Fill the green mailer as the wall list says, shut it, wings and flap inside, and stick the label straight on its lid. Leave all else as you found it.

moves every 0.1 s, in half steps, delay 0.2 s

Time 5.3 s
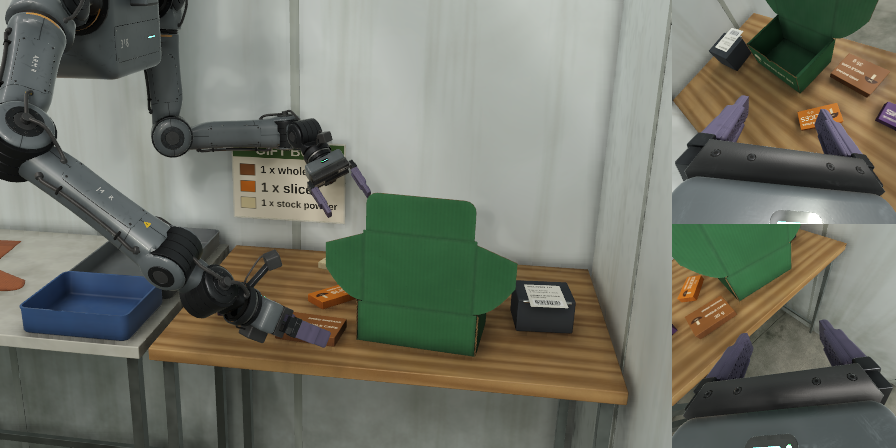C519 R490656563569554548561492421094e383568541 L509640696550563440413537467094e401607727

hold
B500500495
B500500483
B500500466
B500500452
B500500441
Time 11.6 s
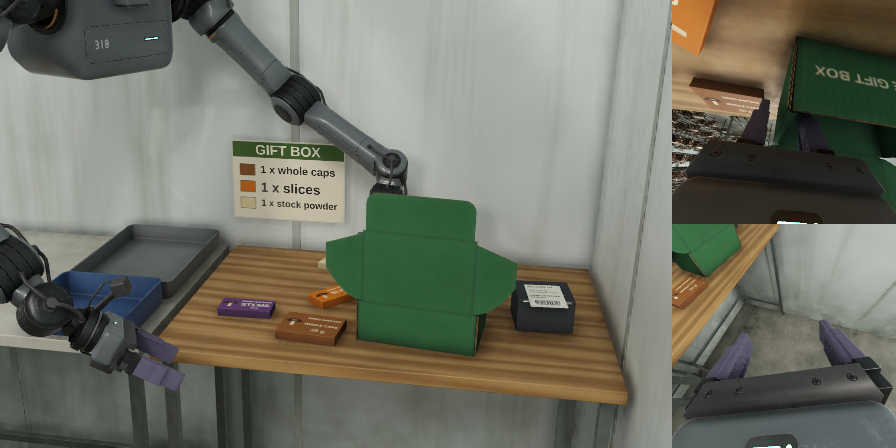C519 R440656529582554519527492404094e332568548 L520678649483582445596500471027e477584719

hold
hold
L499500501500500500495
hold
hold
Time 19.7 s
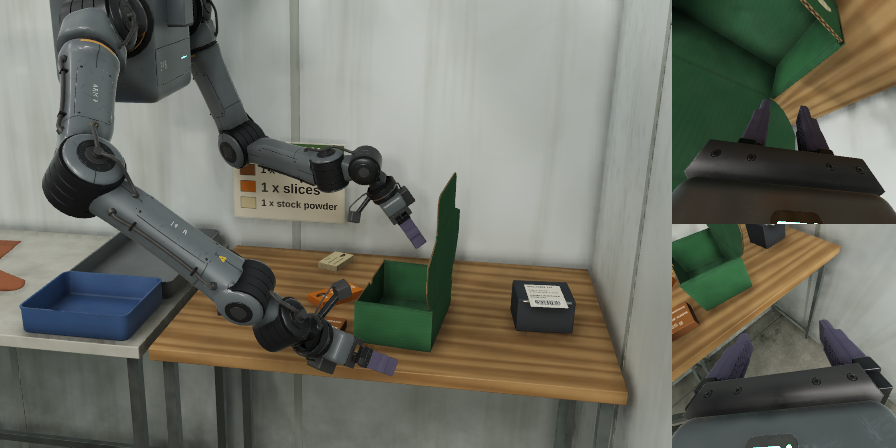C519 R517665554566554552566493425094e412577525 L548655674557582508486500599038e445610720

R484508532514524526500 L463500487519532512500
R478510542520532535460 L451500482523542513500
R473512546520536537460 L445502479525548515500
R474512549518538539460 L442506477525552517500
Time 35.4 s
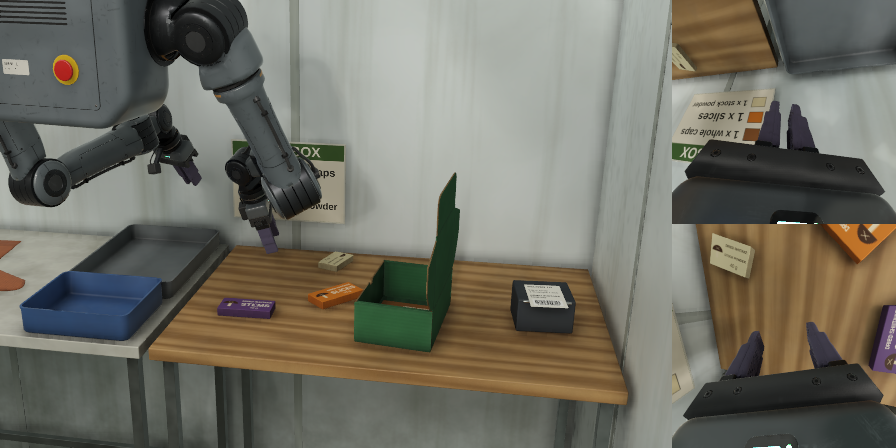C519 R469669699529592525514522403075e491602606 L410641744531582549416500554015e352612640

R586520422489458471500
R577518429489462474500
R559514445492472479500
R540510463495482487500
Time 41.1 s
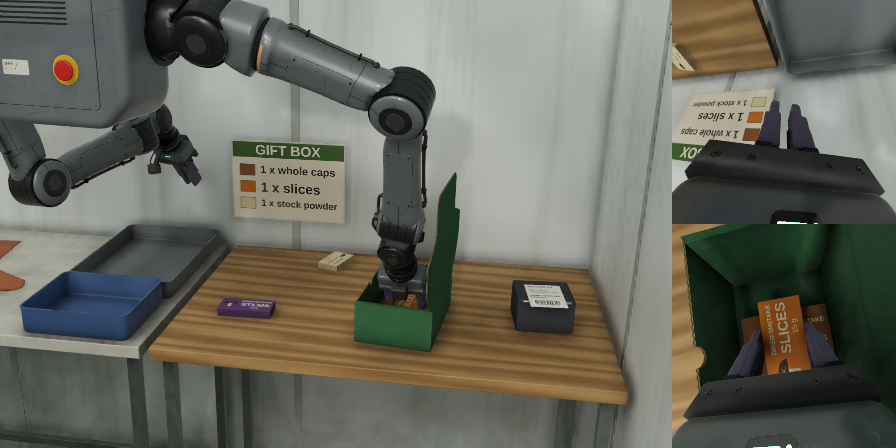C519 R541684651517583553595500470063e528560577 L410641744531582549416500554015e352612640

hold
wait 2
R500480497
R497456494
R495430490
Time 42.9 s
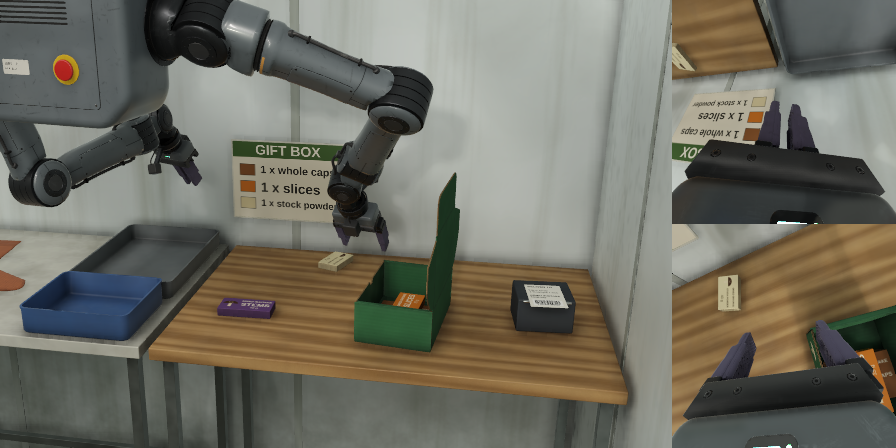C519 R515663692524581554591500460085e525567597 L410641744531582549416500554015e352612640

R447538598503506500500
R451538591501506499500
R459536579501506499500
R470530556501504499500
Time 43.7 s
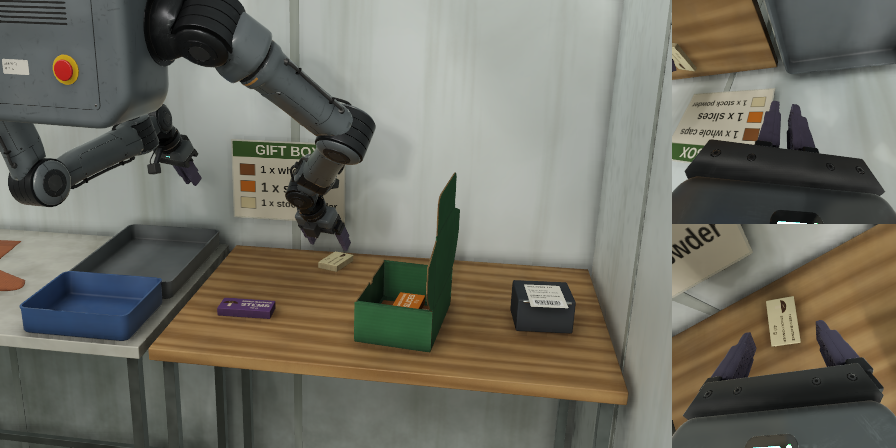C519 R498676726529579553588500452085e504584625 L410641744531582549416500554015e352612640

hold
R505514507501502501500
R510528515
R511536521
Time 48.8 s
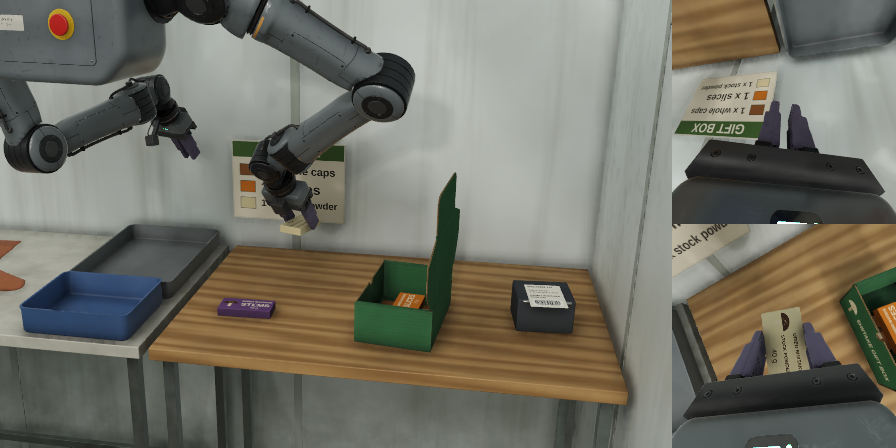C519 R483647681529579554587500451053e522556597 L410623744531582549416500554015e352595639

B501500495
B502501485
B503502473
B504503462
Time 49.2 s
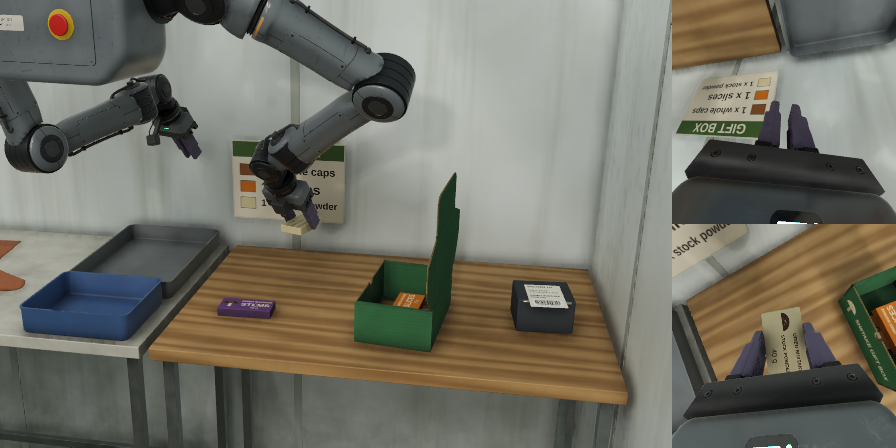C519 R484646680530579553586500450053e522556595 L413623744532582548417500556015e353595641

B506503452
B507503444
B508504437
B508504431
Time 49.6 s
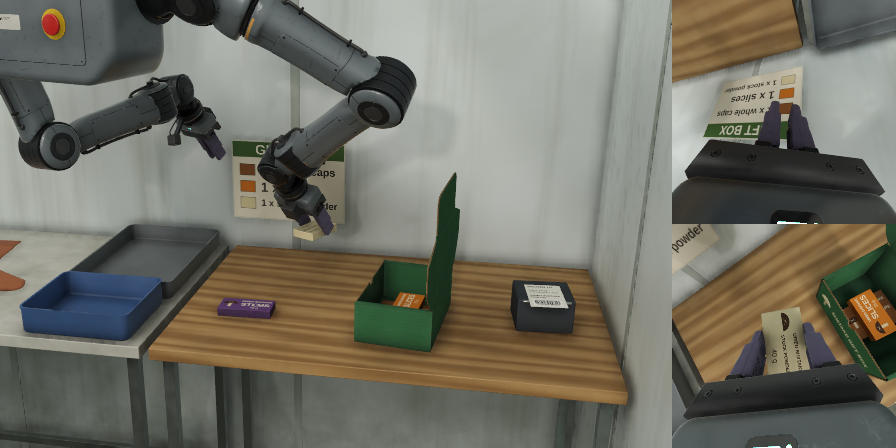C519 R495646668538579548578500438053e519556578 L433623742538582543426500567015e359595648

B509504426
B509504424
B509504424
B509504426
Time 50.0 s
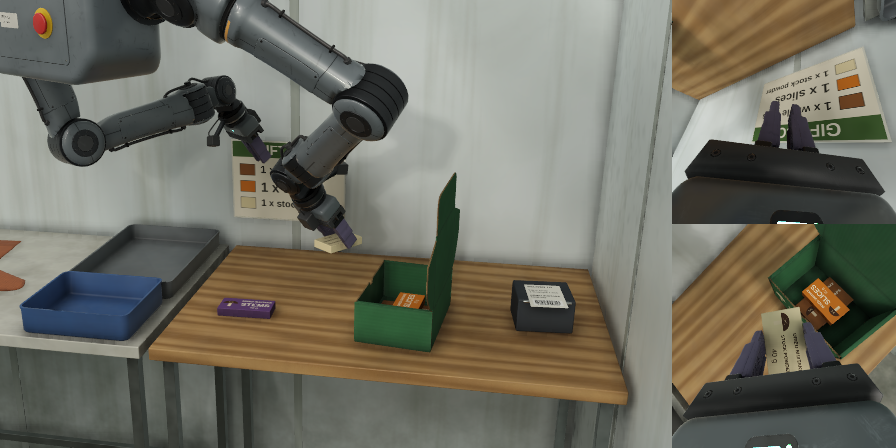C519 R508646646548579539562500422053e512556553 L465623732547582533443500582015e371595657

B509505429
B508504434
B508504440
B507503448
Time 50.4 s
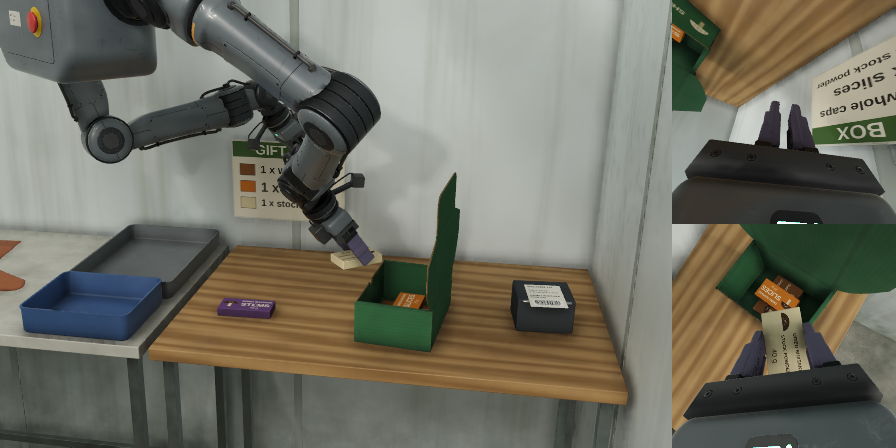C519 R515646623555579527544501410053e499556531 L492623716553582522462499592015e384595664

B505502457
B504502467
B502502479
B501501490
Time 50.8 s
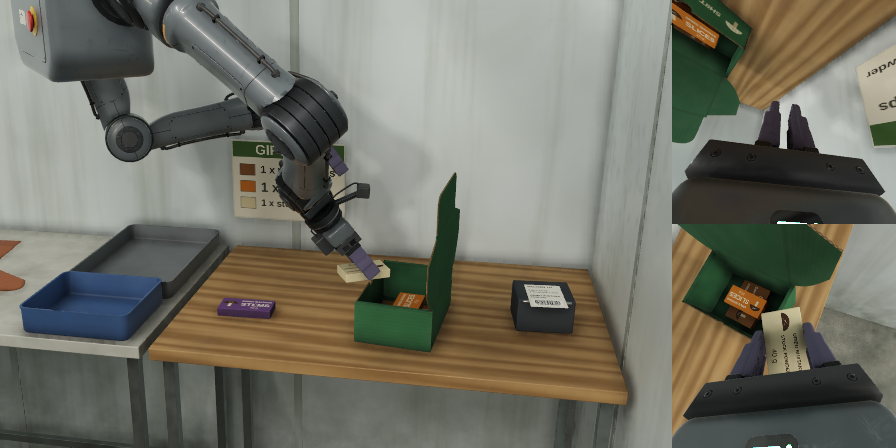C519 R517646607558579519531500405053e488556519 L507623703556582515475500597015e393595666

hold
hold
hold
hold
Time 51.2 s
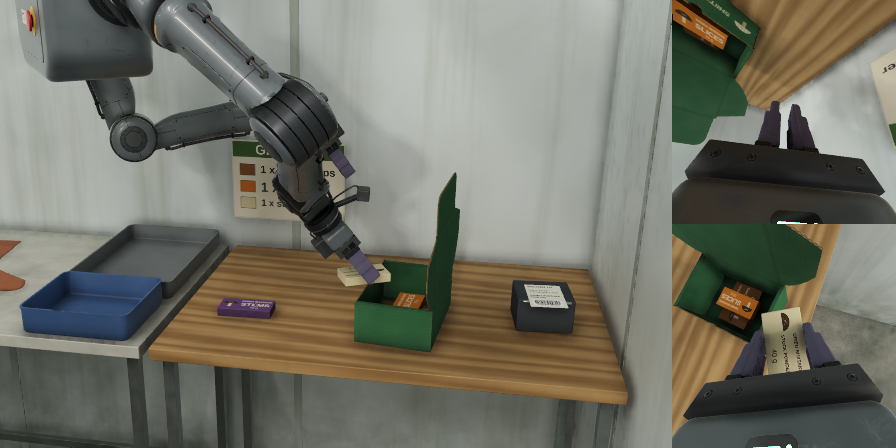C519 R517646606558579518529500404053e487556518 L509623701556582514477500597015e394595667

hold
R508506518499490501500
R517512538497478503500
R529518560497464506500
R536524576497454506500
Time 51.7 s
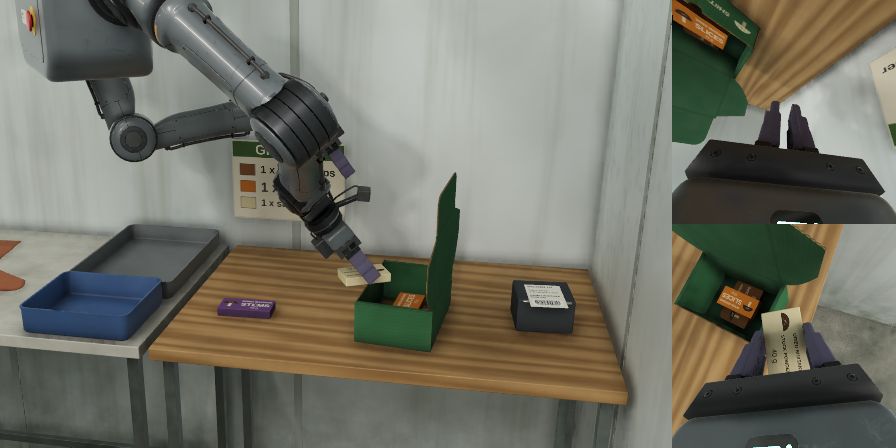C519 R518648608557580521535500406053e488557520 L509623701556582514477500597015e394595666

R539526582497448506500
R537528586499446504500
R540526586501446501500
R537526586503448500500
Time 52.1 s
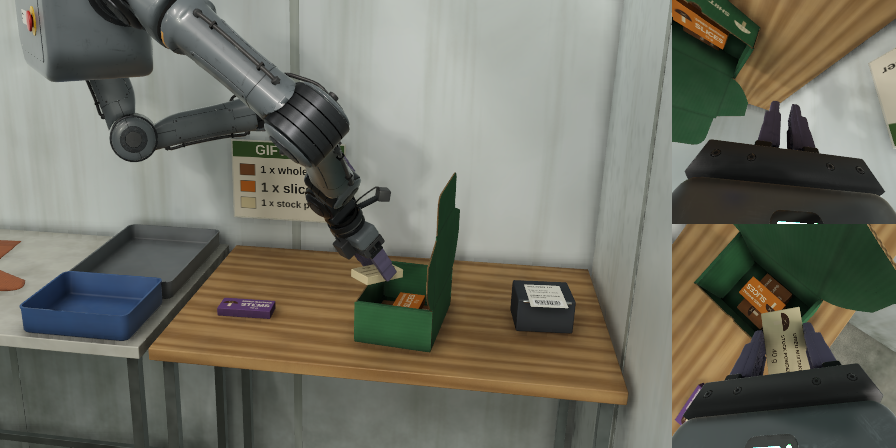C519 R526653625543582537565500424053e493559532 L509623701556582514477500597015e394595667

R537524581504450498500
R534522575506452497500
R526516557506464497500
R516510539506476497500
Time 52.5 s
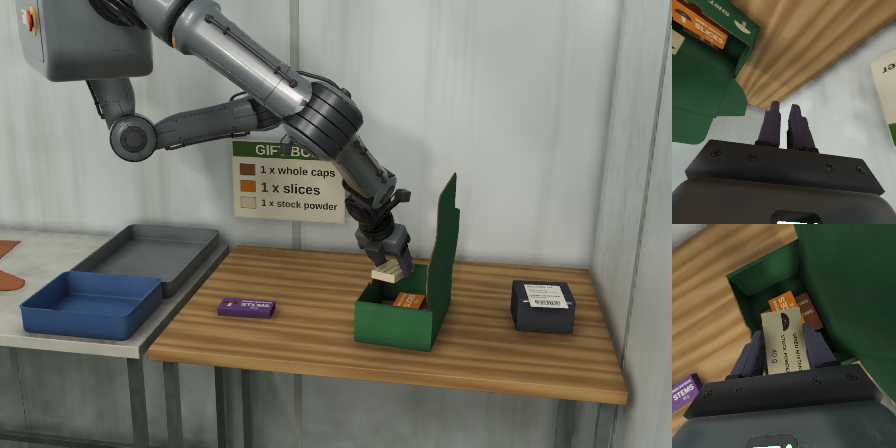C519 R535659644525581553590501456053e497561549 L509623701556582514477500597015e394595667

R508506518503488497500
hold
R500500500500500500500
hold
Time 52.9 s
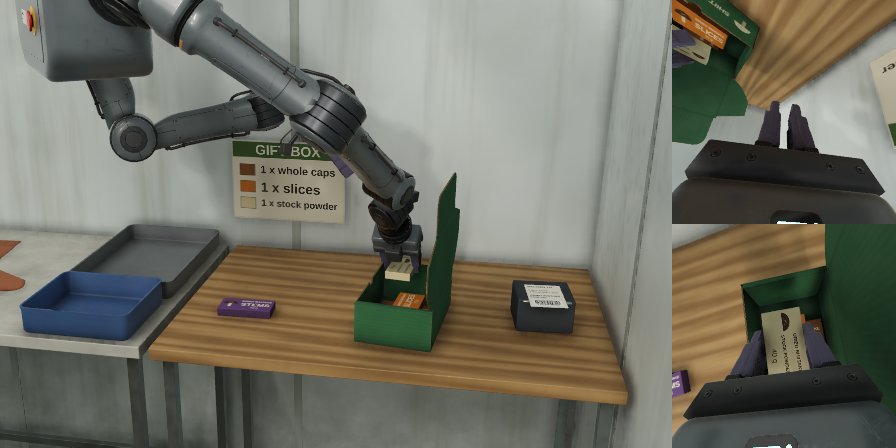C519 R538661651518579559596500470053e498561556 L509623701556582514477500597015e394595666

R500502500
R506516497
R511534497499500501500
R511548497
R511556497
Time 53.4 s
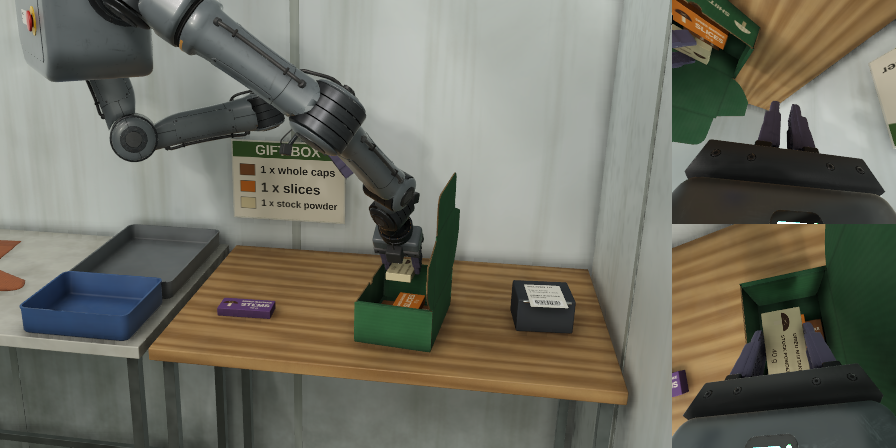C519 R539664651518579558596500471053e497563559 L509623701556582514477500597015e394595666

R508552497
R503540500
R503528500
R501524499500500500516
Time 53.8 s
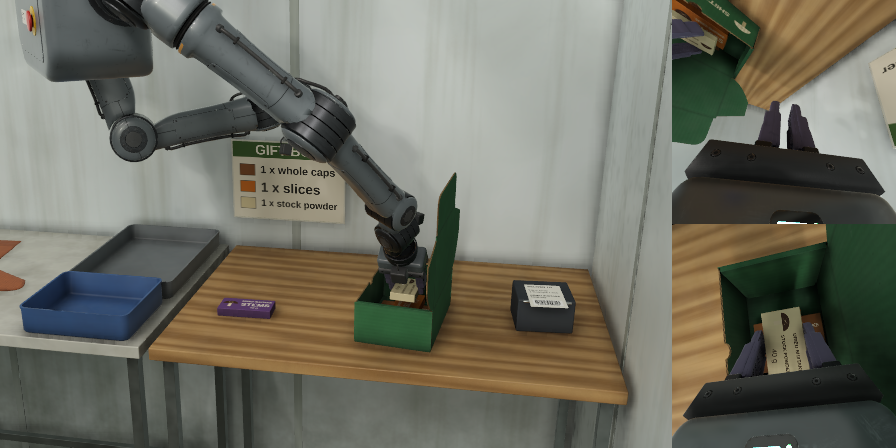C519 R541675651517579558596501471053e492568568 L509623701556582514477500597015e394595667

R501516499
hold
R500500500
R500500500
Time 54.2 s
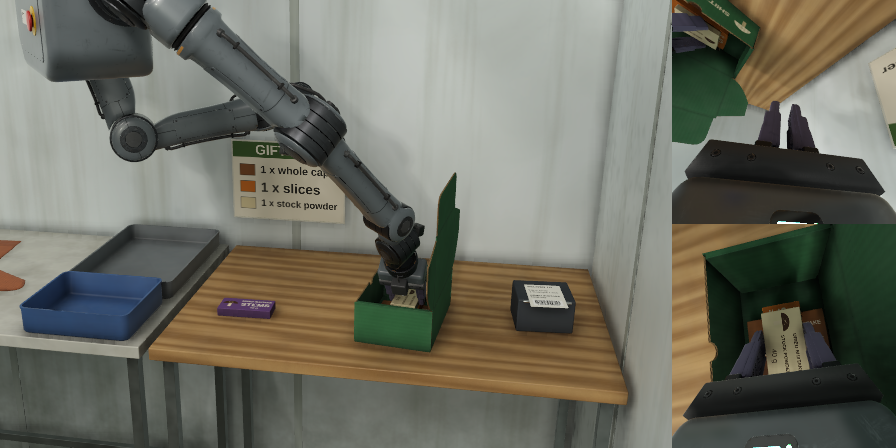C519 R541679651517579558596501471053e490570572 L509623701556582514477500597015e394595666

hold
hold
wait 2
R499480499
R497458494
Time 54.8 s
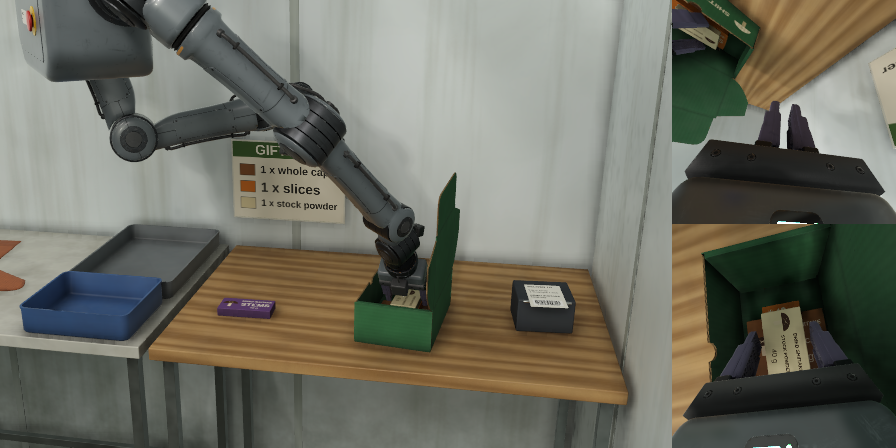C519 R541679650517579558596501471069e490570572 L509623701556582514477500597015e394595666

R495434487
R488420486499504501471
R481428482495522506500
R474446476489540512500
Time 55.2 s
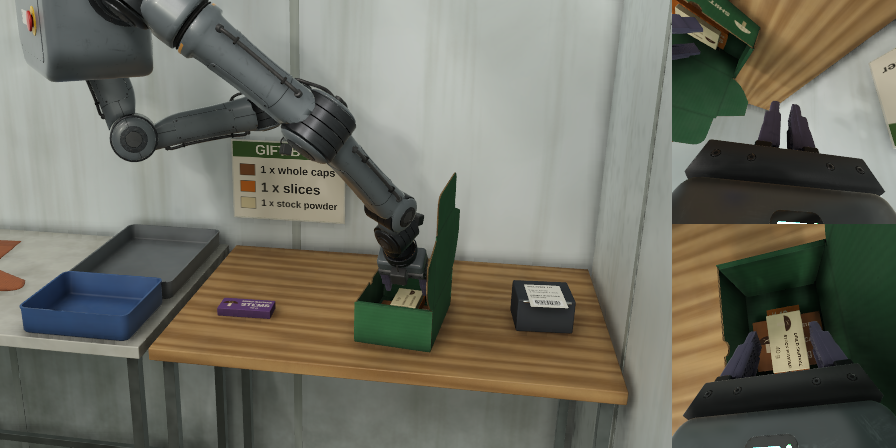C519 R540668649518579558595500470069e497563557 L509623701556582514477500597015e394595666

R471464473488550513500
R475478471490554510500
R476490470490556507500
R473494470492558506500
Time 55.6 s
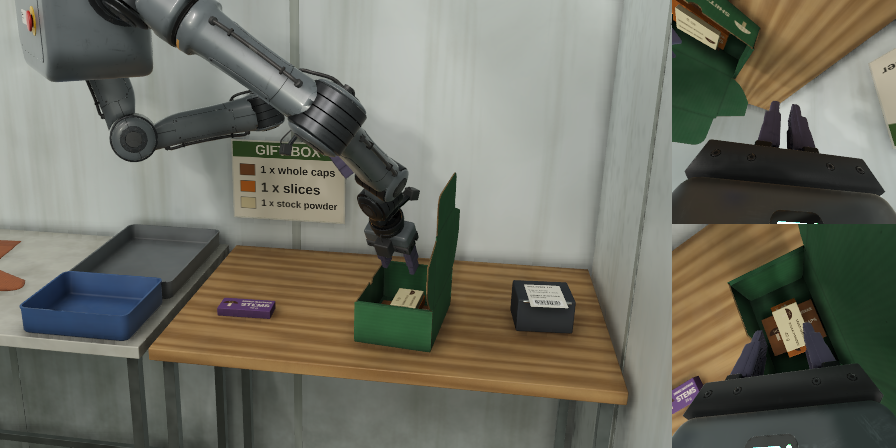C519 R535657643528585545581504442040e497561547 L509623701556582514477500597015e394595666

R475498471493558505500
R475502471493556502500
R475506471494558497500
R475512468496558496500
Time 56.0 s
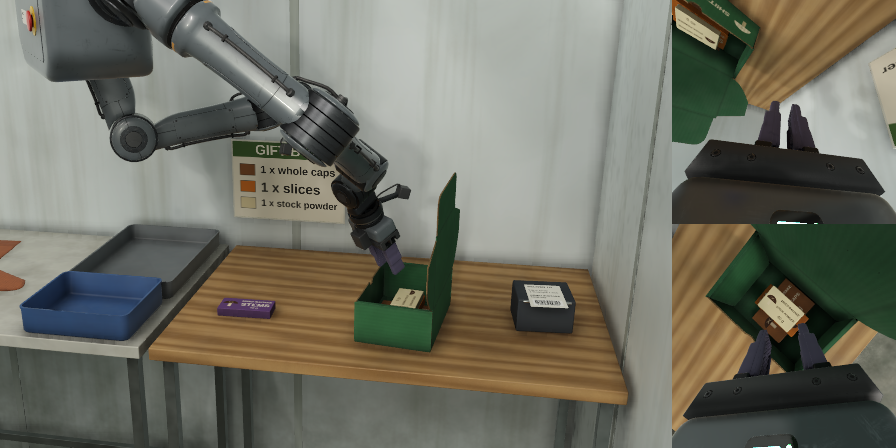C519 R529656636540588524548502412040e493566547 L509623701556582514477500597015e394595666

R473518470498556493500
R473522470498556490500
R475524471498554487500
R478524474499548486500
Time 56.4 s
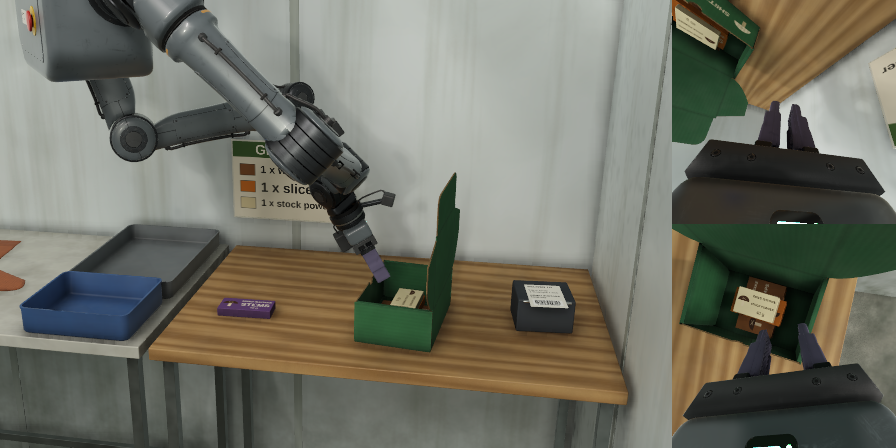C519 R523659630549587503506499400040e486575550 L509623701556582514477500597015e394595666

R484520479500536489500
R488514486500524492500
R494506495500512497500
hold
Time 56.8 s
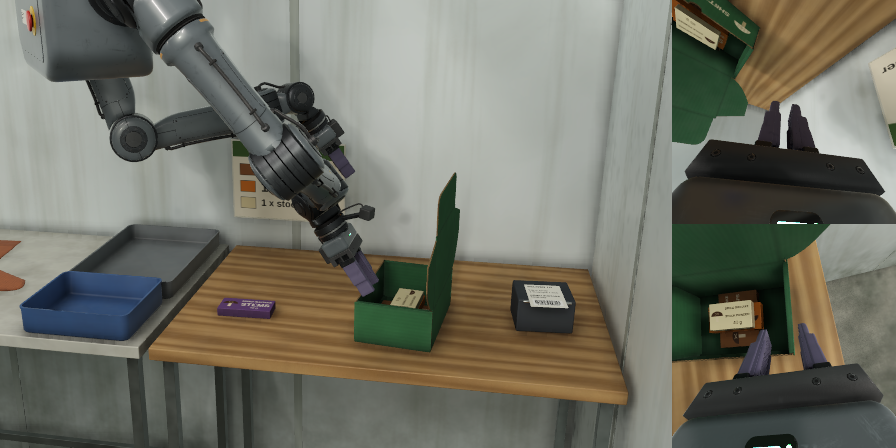C519 R519664624555582485474500404040e481579553 L509623701556582514477500597015e394595666

R501502499500500500500
R500500500
R501502499
R508512497
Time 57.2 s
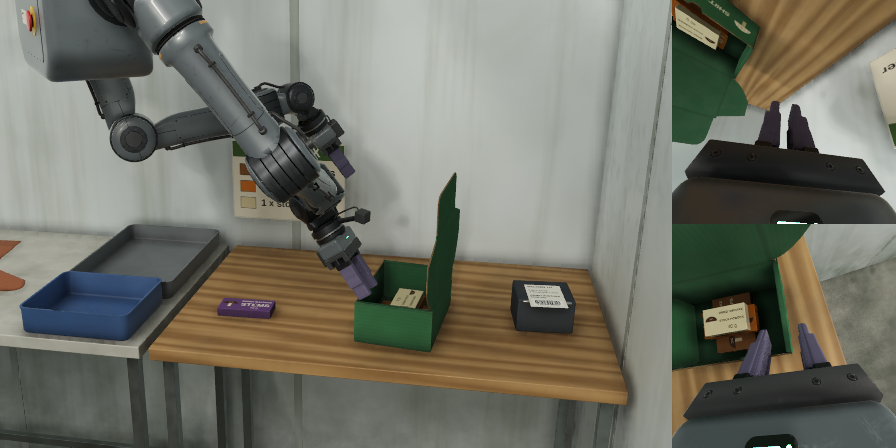C519 R518664624555582483470500404040e480580554 L509623701556582514477500597015e394595666

R518524495
R521530495
R522532493
R521532492
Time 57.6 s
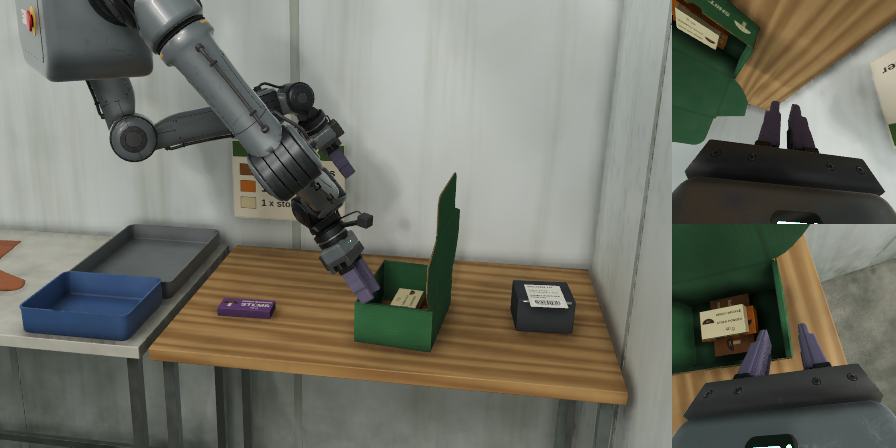C519 R521668623555582483470500404040e482579556 L509623701556582514477500597015e394595666

R520532494
R518528495
R514522497500500500469
R508512497
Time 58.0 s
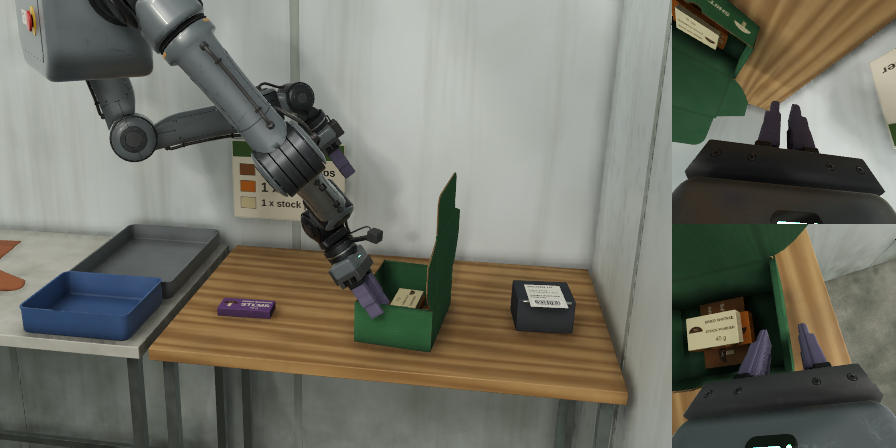C519 R526675621555582483471500404040e483578559 L509623701556582514477500597015e394595666

R504504498
hold
R500500500
hold
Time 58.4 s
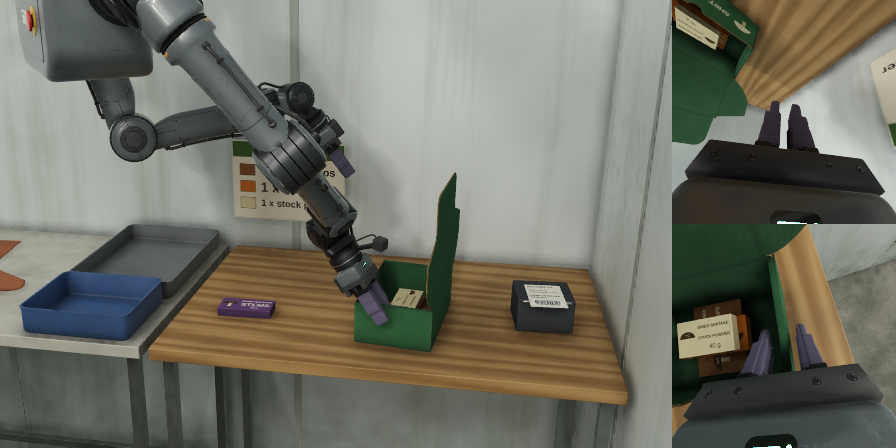C519 R527678621555582483470500404020e483578560 L509623701556582514477500597015e394595666

hold
R500500500500500500495
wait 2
R485500489500488500500
R469500477499474499500
R460500466499464499500
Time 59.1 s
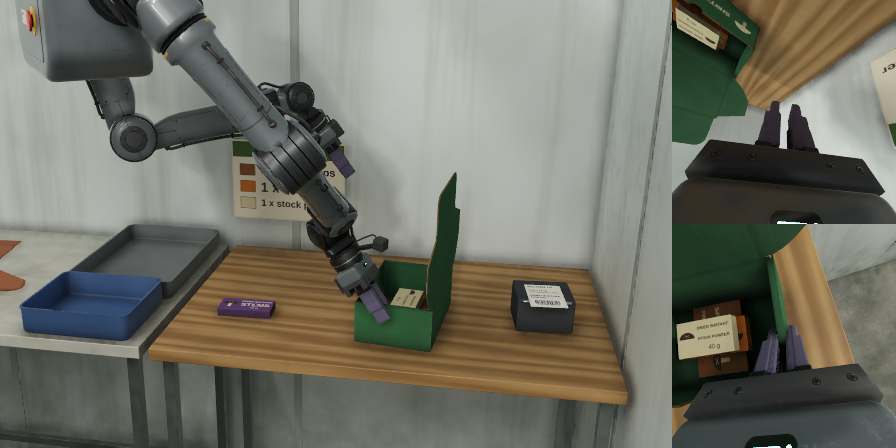C519 R526678620556582485474500404013e483578558 L509623702556582514477500597015e394595666

R458500463500460500500
R453502465500458500500
R455502469499460501500
R462502476499466501500
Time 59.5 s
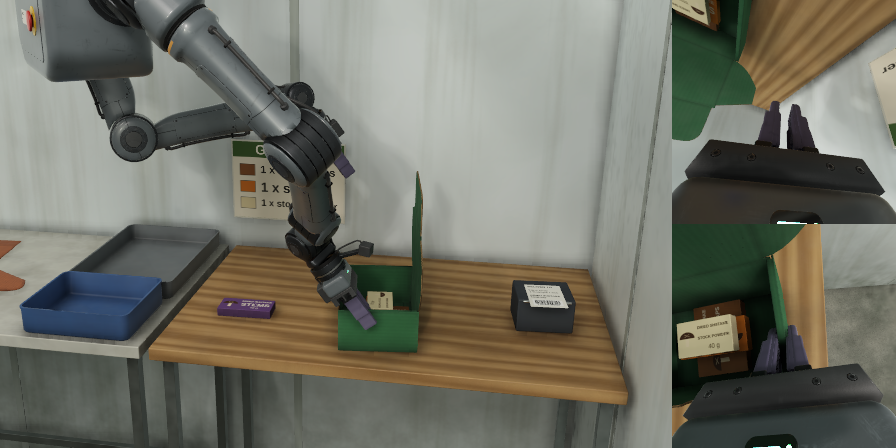C519 R517678613558581502503501400013e490570547 L509623701556582514477500597015e394595666

R474500484499474501525
R484500494
R494500497500496500500
R497500500
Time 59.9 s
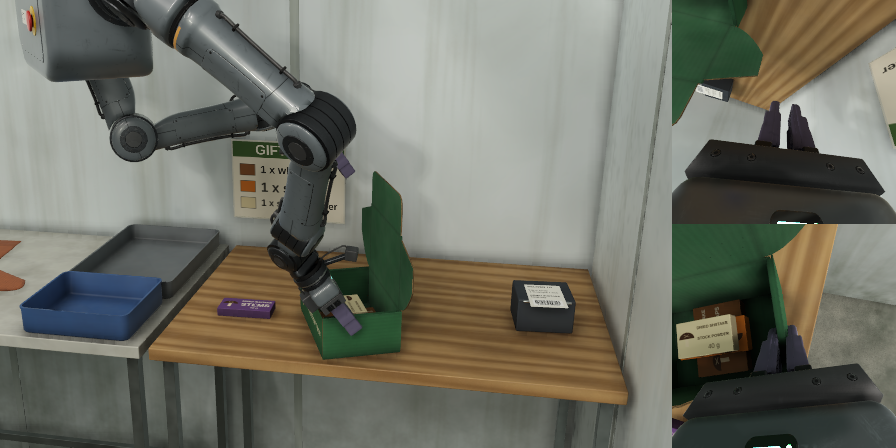C519 R511678609556582513523500403015e494564544 L509623701556582514477500597015e394595666

hold
hold
hold
hold
Le496502513
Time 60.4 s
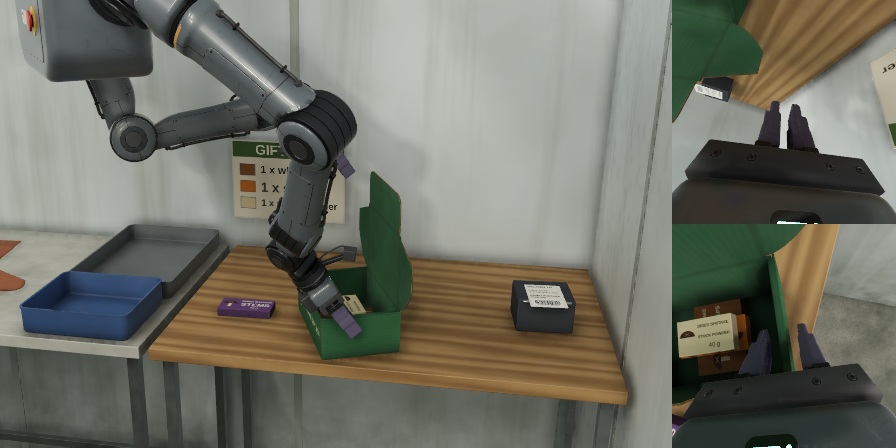C519 R510678609556582514523500403038e494564544 L509623701556582514477500597015e394595666

Le487504534
Le485504549
Le485502552
Le489498553
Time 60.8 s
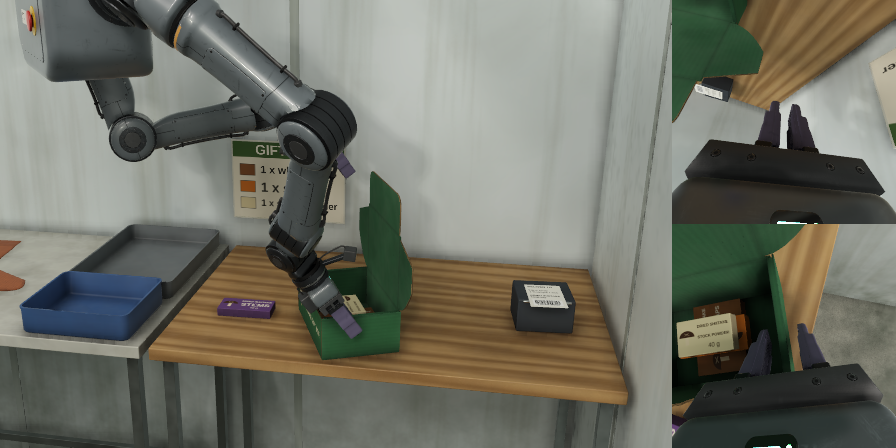C519 R510678609556582513523500403038e494564544 L509623701556582514477499597015e392595673

Le493496551
Le496494551
L500500500e499490554
Le504486555
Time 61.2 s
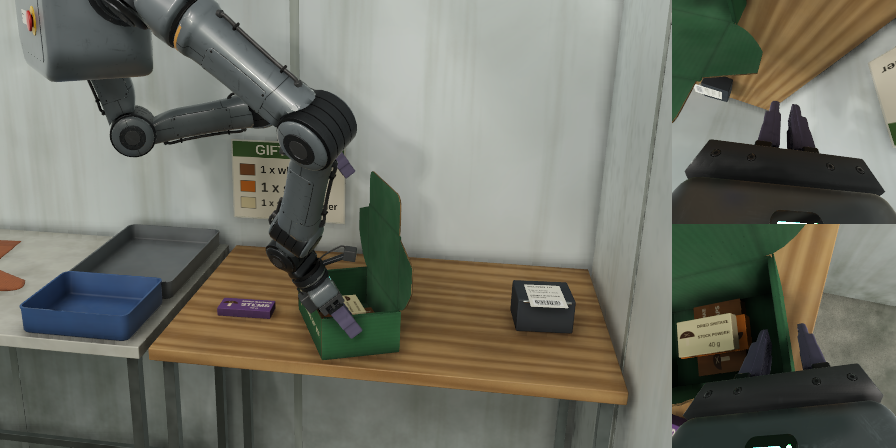C519 R510678609556582513523500403038e494564544 L509623701556582514477499597015e390594685

Le505482556
L500500500e508478559
Le511474562
Le514470562
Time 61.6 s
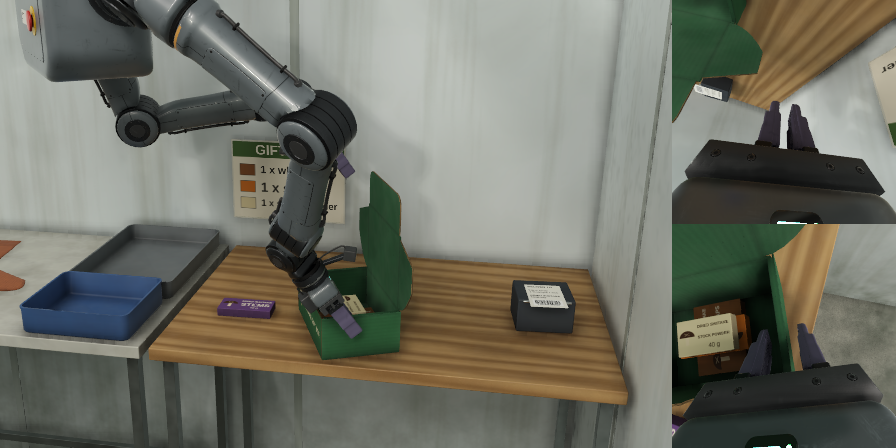C519 R510678609556582513523500403038e494564544 L509623701556582514477499597015e391590699

L503498500e515464563
Le518458563
Le521452563
R500500500 Le522446561
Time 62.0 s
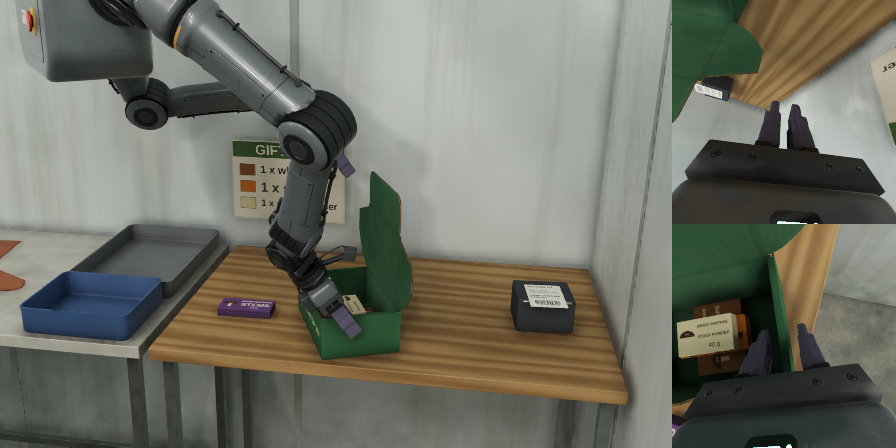C519 R510678609556582513523500403038e494564544 L509623701556582514477499597015e394582713

Le523442557
Le525440553
Le529438548
L500500497e531434543
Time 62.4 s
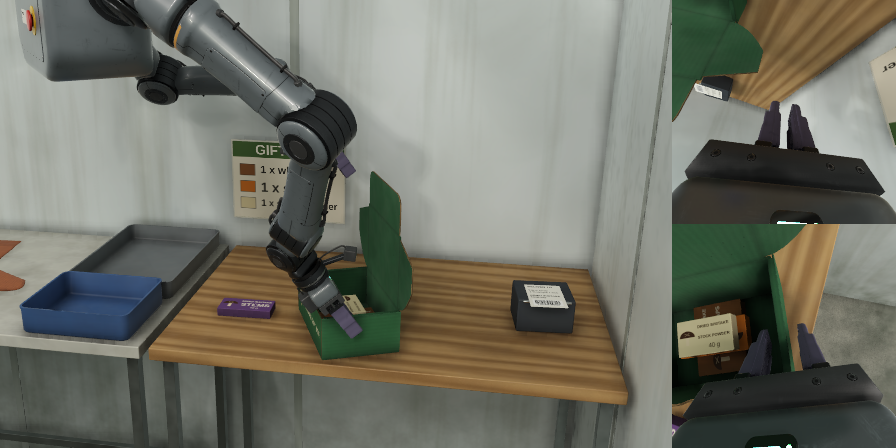C519 R510678609556582513523500403038e494564544 L509623701556582514477499597015e399569726

Le530436536
L500500500e518458519
Le505486507
hold
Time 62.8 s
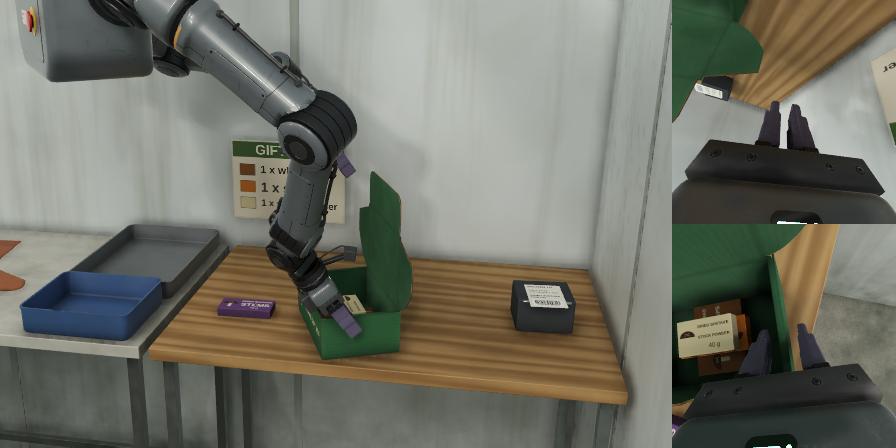C519 R510677609556582513523500403038e494564544 L509623701556582514477500597015e405557733

hold
hold
R489482498 L503502497500512503525
R476464494500502500503 L504508496500524506500
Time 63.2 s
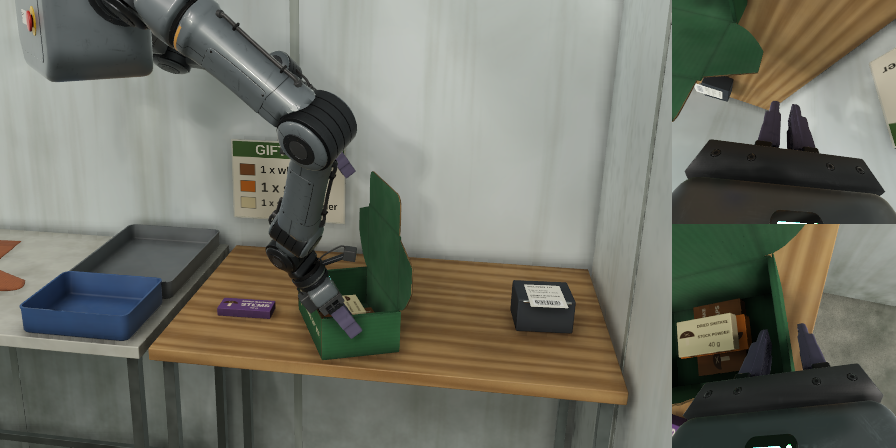C519 R510678609556582513523500403038e494564544 L509623701556582514477500597015e405557733

R471446490503504503500 L507512495500536506500
R474432490509508505500 L508518491499548507500
R498424487523520510500 L511518488497556506500
R521424486536532517500 L509518487497558503500
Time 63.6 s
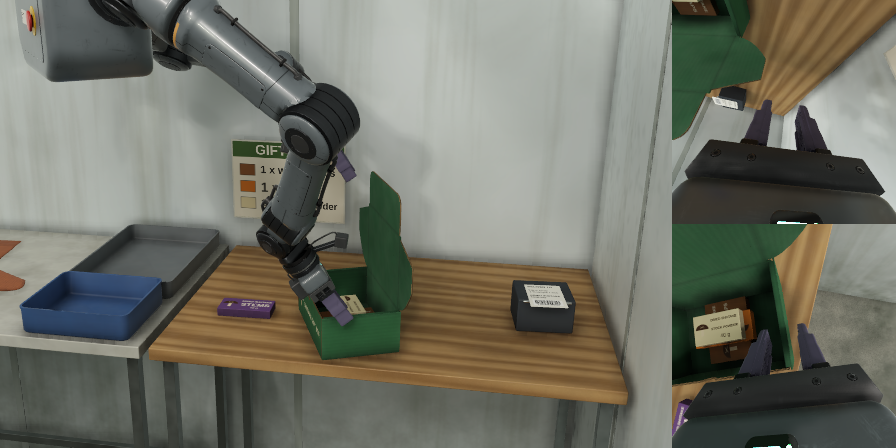C519 R504666607555582514520504402040e495559536 L510626700553585499504499600040e406554734

R533428485541536524500 L508520488497558500500e523480499
R535434486541538527500 L510518490496560499500
R536438487539538525500 L511516491496560496500
R533446487538538527500e490450452 L508516488493558493500
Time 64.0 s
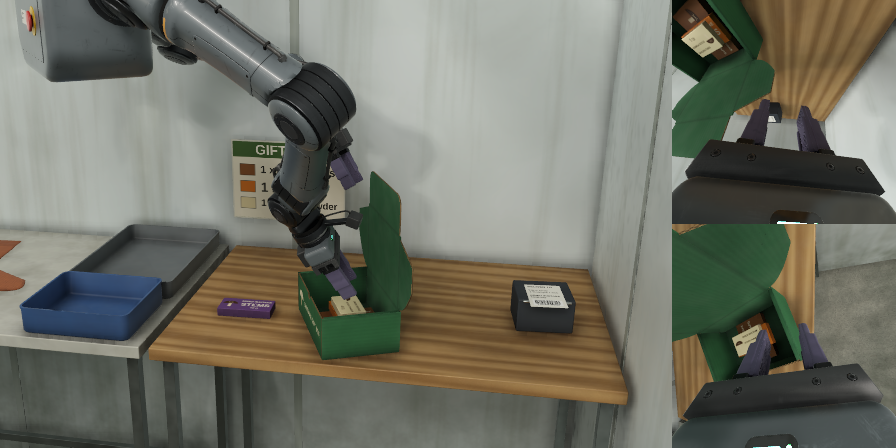C519 R511650604546585525490533406041e492549518 L512630698546585474547502588040e411551734

R535452486535538530500 L505516488493554490500
R536456487534538531500 L505514491494548489500
R535464486534538534500 L504510493494538492500
R535470486531538534500 L504506496495524493500
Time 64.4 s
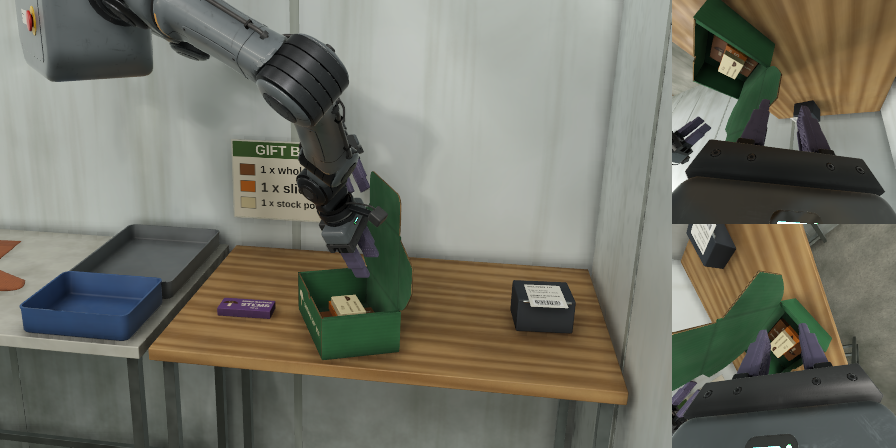C519 R518639601536586536456550426041e489539509 L514634696536580452579501562040e420548728

R535474486530540536500 L504502498498512496500
R533480487528538537500
R535488486527538539500
R535492486526538540500
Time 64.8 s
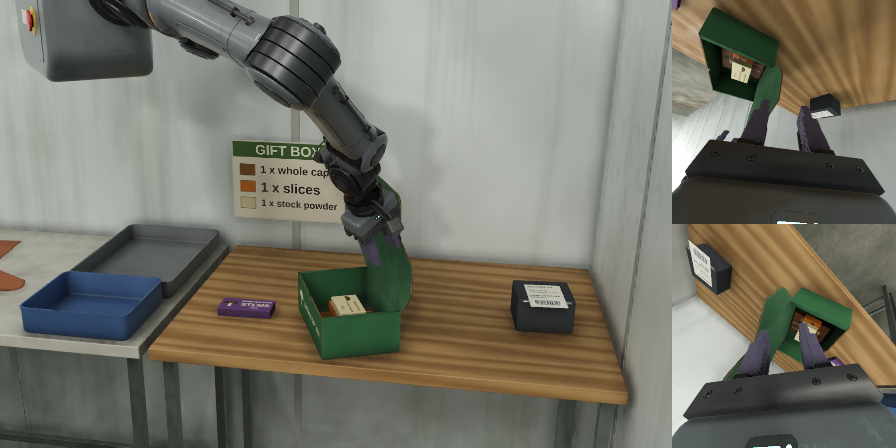C519 R526633598525585547424547456041e487534504 L514634695533578446586500552040e424547725

R533498485521536542500
R533502485521536542500
R531508487519534542500
R529512489516530539500
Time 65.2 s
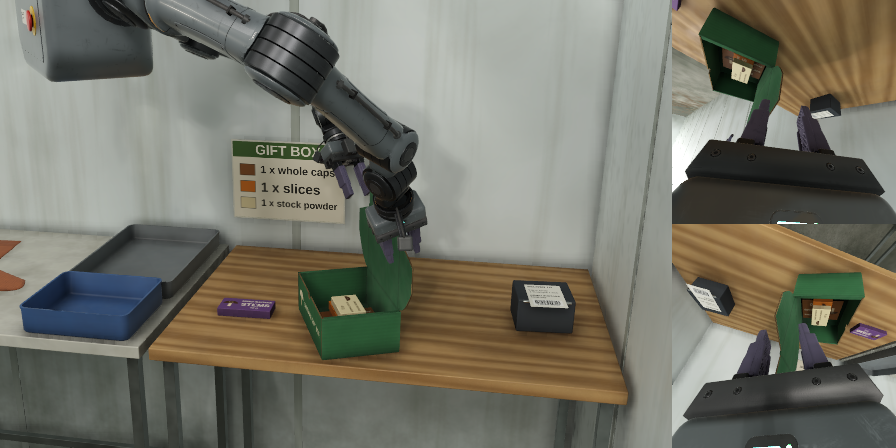C519 R534632594513581557404524488041e487533504 L515634695533578447586500552040e424547725

R524510492513524531500
R514506494509516519500
R507504495505508510500
hold
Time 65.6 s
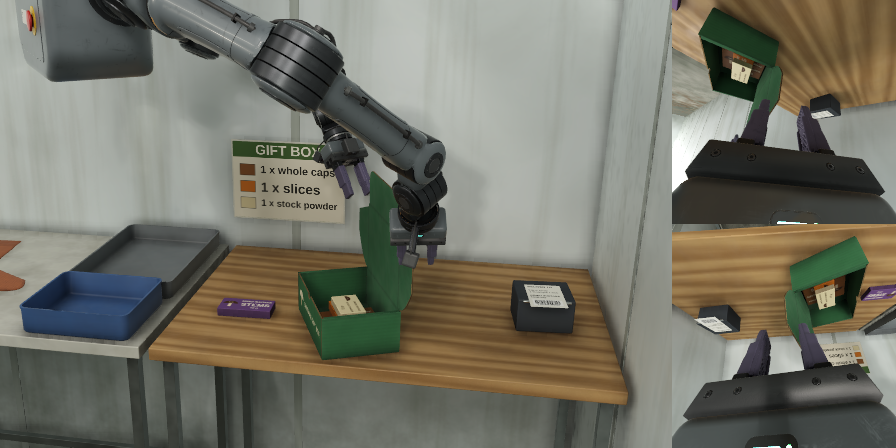C519 R538634592505578563400501507041e488536507 L514634695533578447586500552040e424547725

hold
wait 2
Re496510499
Re490518496
Re487524496
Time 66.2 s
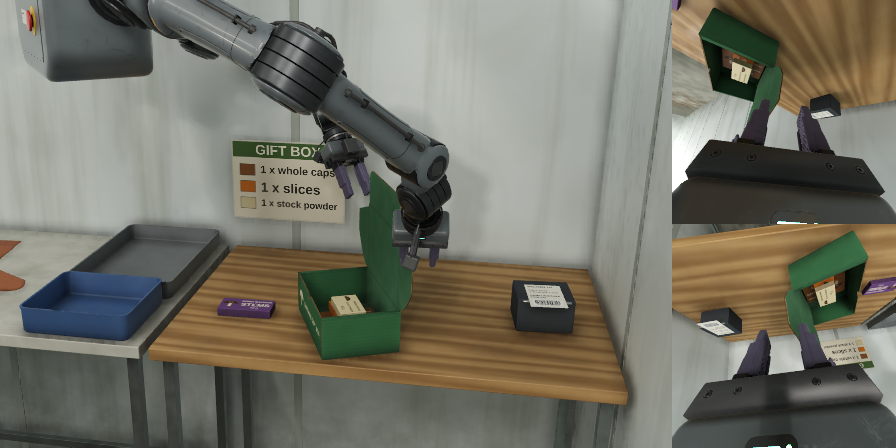C519 R539634592505577563400500508041e488537507 L514634695533578447586500552040e424547725

R501500501e486526498
Re484528499
Re484528499
Re482530499
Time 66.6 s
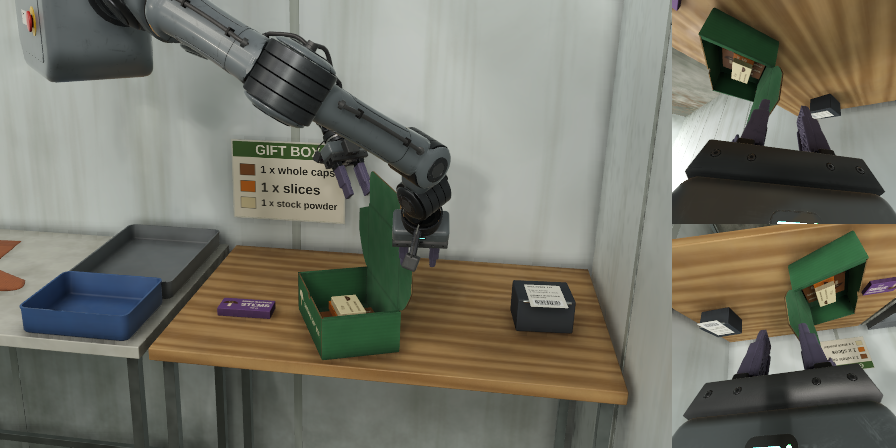C519 R539634592505577563400500508041e485543506 L514634695533578447585500552040e424547725

Re483530501
Re483532503
Re482534505
Re483536509
